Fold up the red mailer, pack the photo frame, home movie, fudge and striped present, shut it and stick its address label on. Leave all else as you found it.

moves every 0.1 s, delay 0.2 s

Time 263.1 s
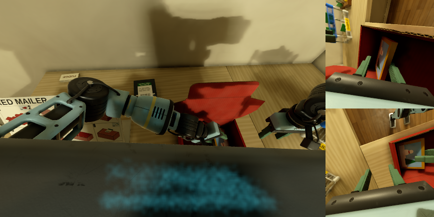C555 R597620295500600500400500506050e643551234 L561640300574567501433574499050e449574306 E502556

L500500500500500500538
hold
hold
hold
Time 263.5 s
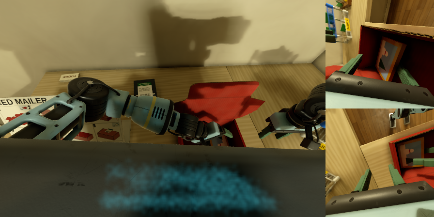C555 R597620295500600500400500506050e643551234 L561640300574567501433574498103e449574306 E502556

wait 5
L498501500500500502500
L496500500500500505497
L493489500500500512500
L491475500500500519497
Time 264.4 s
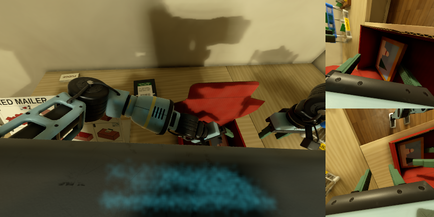C555 R597620295500600500400500506050e643551234 L561640300574567501433574498105e449574307 E502556

L490462501499499525500e524444507
L486455499498499528497e523448502
L471461496498500524500
L455472496499501518497
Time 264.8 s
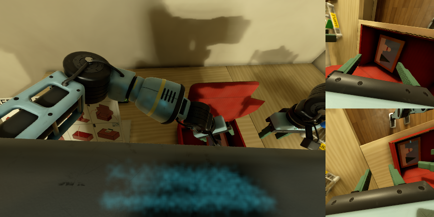C555 R597620295500600500400500506050e643551234 L557631301554584502416554498100e456556310 E502556

L443482497499500514500
L437487497499500512497
L434490497499499511500
L435489499499498510497e457477500
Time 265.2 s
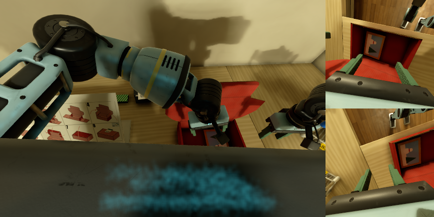C555 R597620295500600500400500506050e643551234 L539618299527596501404527498094e452539312 E502556

L437485506499494509500
L438482513498490509497
L438481517498488509500
L441482520499487508497
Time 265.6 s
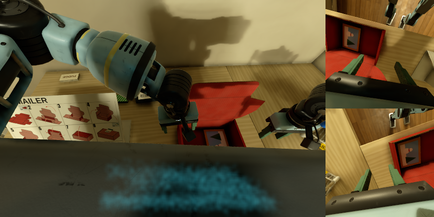C555 R597620295500600500400500506050e643551234 L511612301512599501401512494088e433530312 E502556

L451486531499484505500e462489488
L463492543499481503497e472495491
L471496553499479502500e483502495
L476498559499478501497e491505498
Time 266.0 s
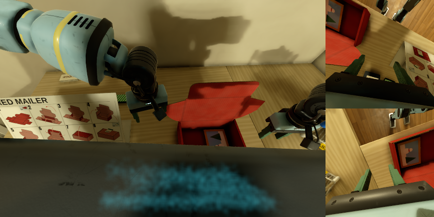C555 R597620295500600500400500506050e644551234 L487605311502600501403502474082e414523308 E502556

L477499560500477500500
L475500556501477500497
L462501541501477500500
L447503525501476500497
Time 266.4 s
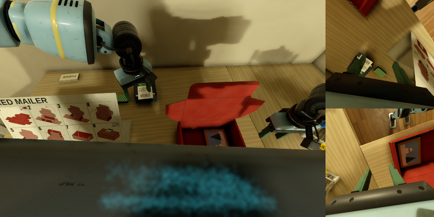C555 R597620295500600500400500506050e643551234 L477603336500600499417500444076e408525307 E502556

L439504516501476500500e466501484
L438504513500477500497e468501483
L438504513500477500500e470504483
L438505513500477500497e472505483
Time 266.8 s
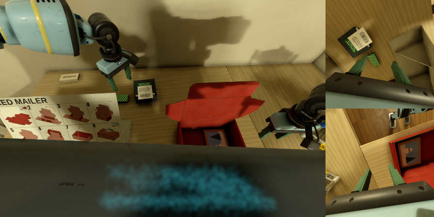C555 R597620295500600500400500506050e644551234 L456604350500600500443500418070e398527303 E502556

L438505508500481500500
L438505501500485501497
L438505495500489501500
L438505491500492500497
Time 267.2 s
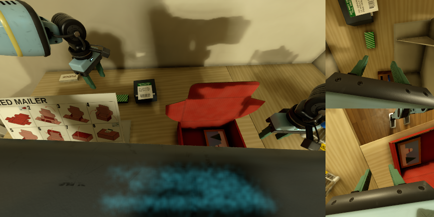C555 R597620294500600500400500506050e643551234 L429606355501600500473500404064e385529295 E502556

L438506490500493500500e475505473
L438506490500493501497e479504474
L438505490500493501500e482506477
L438506490500493500497e484508478
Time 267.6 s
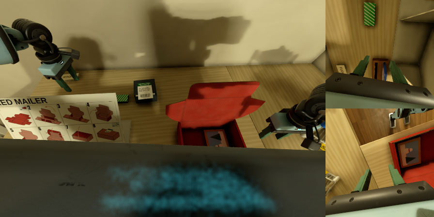C555 R597620294500600500400500506050e644551234 L401608353500600500487500401058e372532284 E502556

L438506490500493500500e487508481
L442505490500494501497e491506487
L465503494500496501500
L489501499500499500497
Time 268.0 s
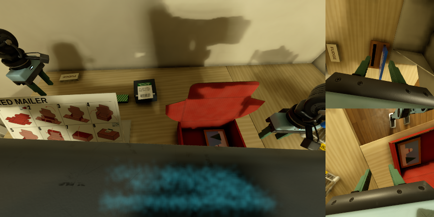C555 R597620294500600500400500506050e643551234 L374611349501600500498500400052e365536275 E502556

L500500501
L501499501500500501497
hold
L500500500500500500497
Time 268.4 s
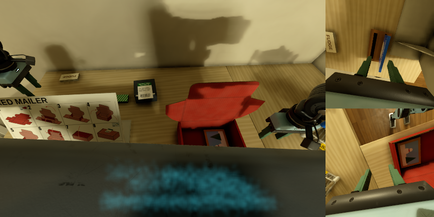C555 R597620295500600500400500506050e643551234 L364612348500600500501500400046e364537273 E502556

hold
L500502499500500500497
L500513495
L498526492
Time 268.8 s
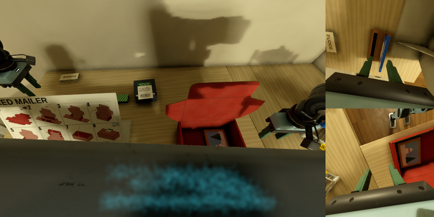C555 R597620295500600500400500506050e644551234 L364612348500600500501500400040e364537273 E502556

L498530493e498515498
L499527495
L500524495
L500520495
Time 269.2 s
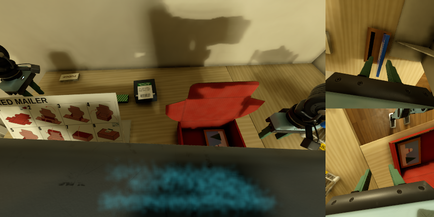C555 R597620295500600500400500506050e643551234 L364619346500600500501500400037e363540272 E502556

L500512496
hold
hold
hold
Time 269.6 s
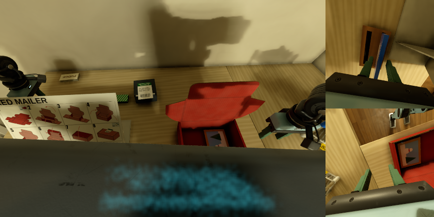C555 R597620294500600500400500506050e643551234 L364629343500600500501500400037e363544272 E502556

L500500500500500500497
hold
hold
L500500500500500500497
hold
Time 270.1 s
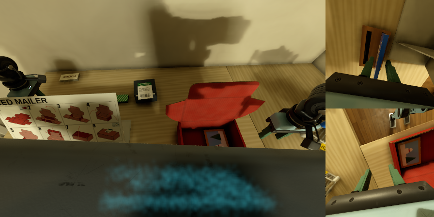C555 R597620294500600500400500506050e643551234 L364629343500600500501500400034e363544272 E502556

L500500500500500500497
hold
L500500500500500500497
hold
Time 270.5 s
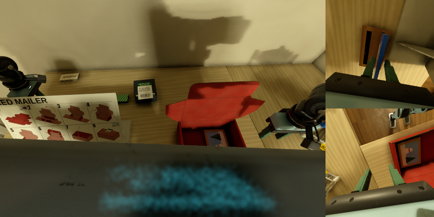C555 R597620294500600500400500506050e643551234 L364629343500600500501500400028e363544272 E502556

L500500500500500500497
hold
L500500500500500500497
hold
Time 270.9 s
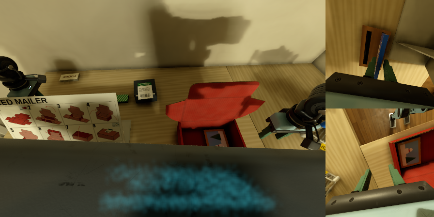C555 R597620294500600500400500506050e643551234 L364629343500600500501500400022e363544272 E502556

hold
L500499500500500500497
hold
L500500500500500500497
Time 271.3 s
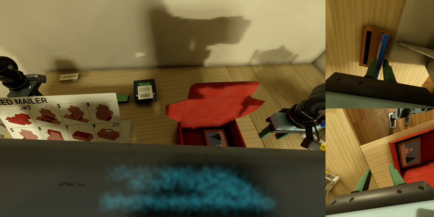C555 R597620294500600500400500506050e643551234 L364629343500600500501500400016e363544272 E502556

hold
L500500500500500500497
hold
L500500500500500500497
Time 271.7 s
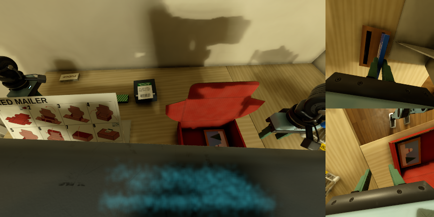C555 R597620294500600500400500506050e643551234 L364629343500600500501500400010e363544272 E502556

hold
L500491500
L500476501
L500468506
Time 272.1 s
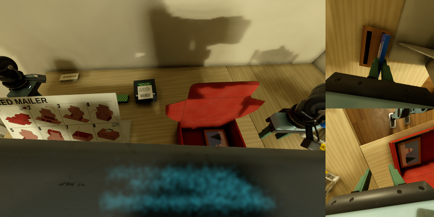C555 R597620294500600500400500506050e643551234 L364629343500600500501500400010e363544272 E502556

L500470515
L507473520
L518472519
L519476513
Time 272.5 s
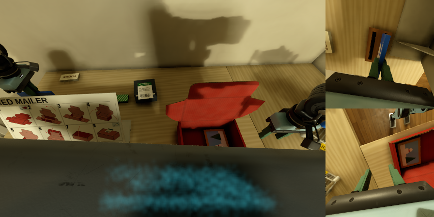C555 R597620295500600500400500506050e644551234 L364618347500600501501501400010e363540272 E502556

L510487505
hold
hold
hold
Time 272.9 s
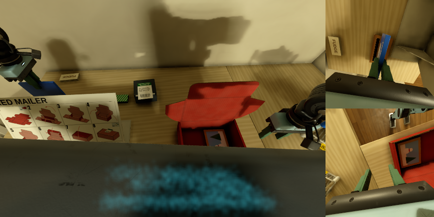C555 R597620294500600500400500506050e643551234 L370608352500600500501500400010e366537276 E502556

hold
L527499503500503500500e504495505
L554498506500506500500e509492512
L565496508500508500500e513492517
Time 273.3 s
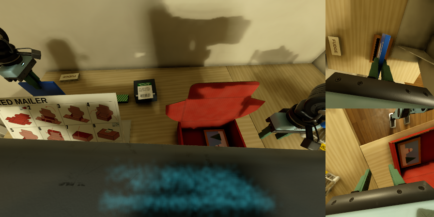C555 R597620294500600500400500506050e644551234 L371608352500600500501500400010e366537276 E502556

L564497507500508500500e515494519
L563497506500508500500e517494521
L562498506500508499500e521494523
L563497506500507499500
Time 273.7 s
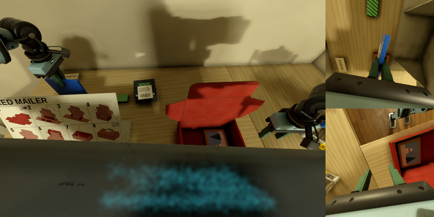C555 R597620295500600500400500506050e643551234 L399607354499600500489500401010e371534283 E502556

L563496506500508500500
L562498499500513500500
L562496494500518499500
L561495489500521500500e526493518
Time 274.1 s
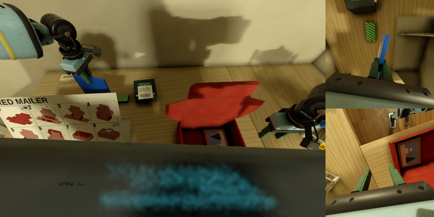C555 R597621295500600500400500506050e643551234 L426607356499600500476500403010e382532293 E502556

L561496487500523500500e529492518
L562495487500524500500
L560495486500524500500
L554497480500524500500
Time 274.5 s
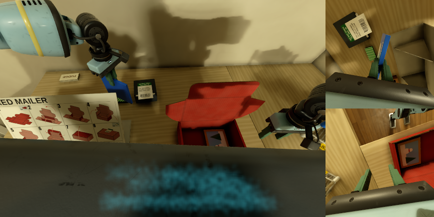C555 R597620295500600500400500506050e643551234 L453604350500600500446500416010e394530301 E502556

L546497473500525500500
L534498463500527500500e512494504
L524499455500529499500e504493500
L520500451499529500500
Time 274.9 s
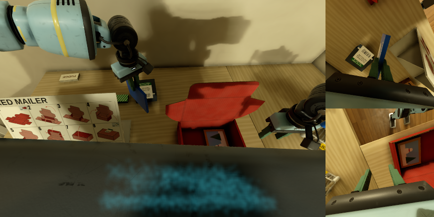C555 R597620295500600500400500506050e643551234 L475603339499600500418500443010e407529307 E502556

L521500451500528500500
L525503449500521500500
L529503447499514500500e524496507
L532504447499511500500e533496508
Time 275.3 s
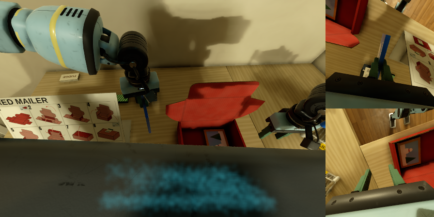C555 R597620295500600500400500506050e644551234 L484603318500600501402500482010e410527308 E502556

L535503452500508499500e539498508
L547499470500505498500e547501507
L558495488499502497500e553503505
L563492497499501497500e553503501
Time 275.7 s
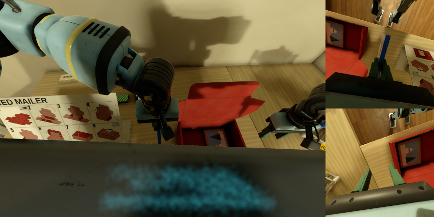C555 R597620294500600500400500506050e644551234 L499605296500600501400501497010e424525311 E502556

L559493498500500497500e549504498
L536495499
L511498500500500498500
hold
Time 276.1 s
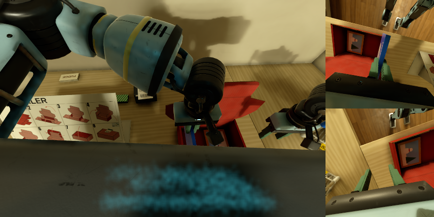C555 R597620294500600500400500506050e643551234 L524602293504600500400504498010e447526311 E502556

hold
hold
hold
L526507508501500492500
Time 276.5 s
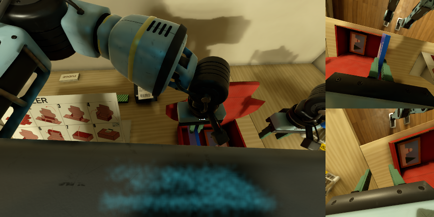C555 R597620294500600500400500506050e644551234 L525602293506600500400506498010e449527310 E502556

L552515516501500484500
L558519517501500481500
L551521515501500479500
L533529509501501475500
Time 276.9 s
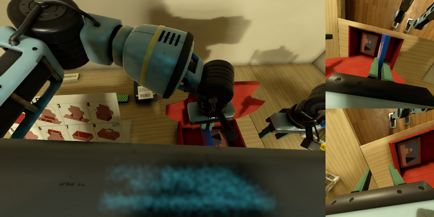C555 R597620294500600500400500506050e644551234 L540606297521598501402521498010e453532311 E502556

L516535504502501472500
L507536500501500472500
L505533498501500475500
L502528498501501482500
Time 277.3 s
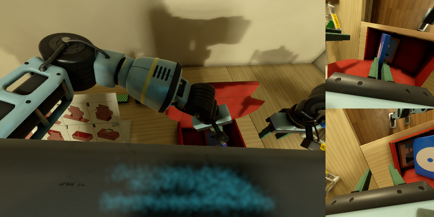C555 R597620294500600500400500506050e643551234 L552617300551586501414551499010e450549312 E502556

L500522499500501489500
L500519500500500491500
L499518500501500492540
L499511500
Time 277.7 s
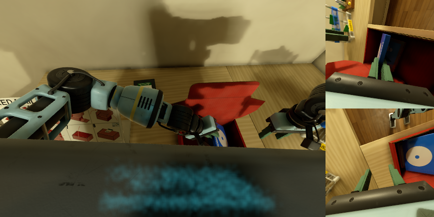C555 R597620294500600500400500506050e643551234 L554630300574567501433574499010e440568309 E502556

hold
hold
hold
hold
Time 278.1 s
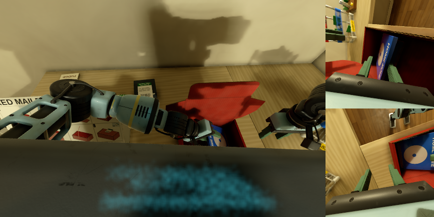C555 R597620294500600500400500506050e643551234 L554634300578563502437578500048e437576307 E502556

L500500500500500500540
L500500500500500500540
L500500500500500500540
L500500500500500500540
L500500500500500500527
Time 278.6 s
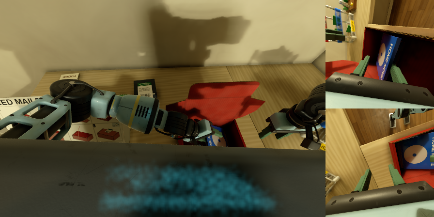C555 R597620294500600500400500506050e643551234 L554634300578563501437578500064e437576307 E502556

hold
hold
hold
hold
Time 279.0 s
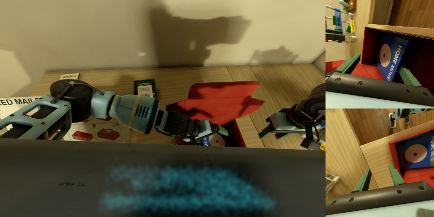C555 R597620294500600500400500506050e643551234 L554634300578563501437578499105e437576307 E502556

hold
L498501500500500502500e502494502
L496500500499499505497e504487505
L496489500499499511500
L496476500499500517497
L500463501499500523500e532440511
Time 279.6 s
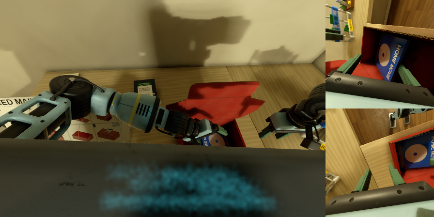C555 R597620294500600500400500506050e644551234 L552634300574568502433574498102e438573308 E502556

L501458501499499527497e538446503
L491461498499500526500e529455499
L477470497499500523497
L457486497499500518500
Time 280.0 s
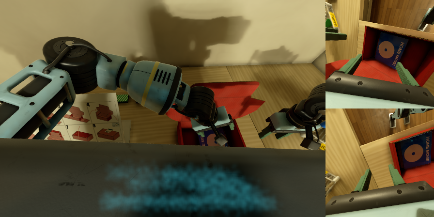C555 R597620295500600500400500506050e643551234 L551618300546589502411546498096e450551312 E502556

L441498497499500513497
L433505497499500511500
R499499500500500500530 L433505498499499511497
R499497499500501500500 L437496504499495510500
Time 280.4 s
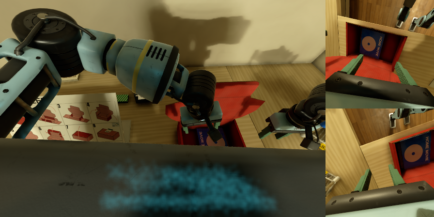C555 R597620295500600500400500506050e643551234 L531613299522597501403522498090e447538312 E502556

R498495499500503500500 L440487512499491508497e455480495
R497493499500503500500 L441482516498488508500e454479492
R497493498500503500500 L442482518498487508497e455483489
R497494498500503500500 L450486526499486506500e460489489
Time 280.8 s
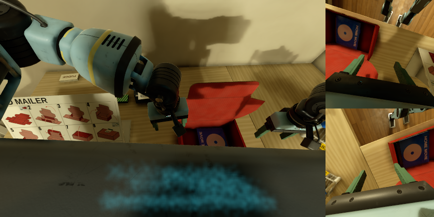C555 R596619294500600500400500508080e643551234 L503609303508600501401508489084e428532312 E502556

R497493499500503500500 L460490536499483504497e468493490
R498494499500503500500 L470496547499480502500e479500493
R498493499500503500500 L476497556500479501497e488502496
R497493499500504500500 L478499558500478500500e494505499
